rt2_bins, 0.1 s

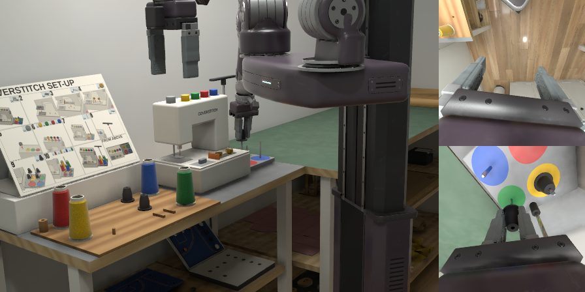R -42 -722 98, 4 -13 -99, 96 29 0, 26. L 373 181 433, 0 0 -100, -40 92 0, 94. Base. Camera 582 1254 537, -26 -94 -23, -96 27 -3

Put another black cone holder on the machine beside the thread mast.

0 128 128 123 128 128 128 252 128 128 128 128 128 128 0 128 128 128
